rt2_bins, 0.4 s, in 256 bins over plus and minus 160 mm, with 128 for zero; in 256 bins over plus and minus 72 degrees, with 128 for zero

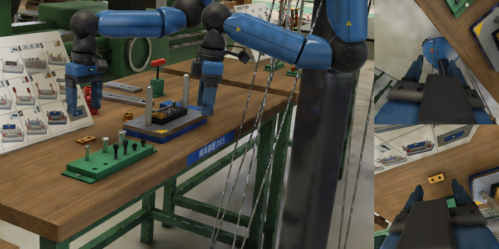R 565 -128 96, 0 0 -100, -88 -48 0, 74. L 299 81 147, 4 -3 -100, -25 -97 2, 65. Base. Camera 864 1323 529, -37 -88 -30, -93 36 7

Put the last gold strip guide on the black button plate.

0 127 137 95 128 128 139 54 128 128 128 128 128 128 79 128 128 128
